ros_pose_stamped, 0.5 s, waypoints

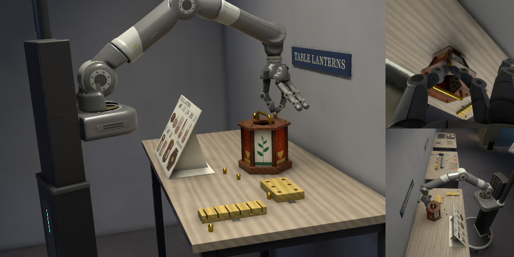R 744 -96 229, 1 0 -100, 30 -95 0, 0, tips 0 -13 176, 30 120 162, 0 10 179, -30 125 157. Base. Camera -483 -1592 614, 48 85 -23, 86 -50 -6
pose: {position: {x: 0.7444, y: -0.0957, z: 0.2288}, orientation: {x: 0.988, y: 0.154, z: 0.003, w: 0.001}}
gripper: {position: 0.0000}
thumb: {thumb_x: 0.0000, thumb_y: -0.0131, thumb_z: 0.1762}
index: {index_x: 0.0303, index_y: 0.1195, index_z: 0.1615}
middle: {middle_x: 0.0000, middle_y: 0.0100, middle_z: 0.1787}
ring: {ring_x: -0.0303, ring_y: 0.1247, ring_z: 0.1570}
base: {forward: 0.0000, left: 0.0000, turn_left: 0.000}

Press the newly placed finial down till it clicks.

pose: {position: {x: 0.7437, y: -0.0952, z: 0.2116}, orientation: {x: 0.988, y: 0.154, z: 0.003, w: 0.001}}
thumb: {thumb_x: 0.0000, thumb_y: -0.0008, thumb_z: 0.1715}
index: {index_x: 0.0303, index_y: 0.1075, index_z: 0.1701}
middle: {middle_x: 0.0000, middle_y: -0.0089, middle_z: 0.1706}
ring: {ring_x: -0.0303, ring_y: 0.1138, ring_z: 0.1652}
base: {forward: 0.0000, left: 0.0000, turn_left: -0.001}
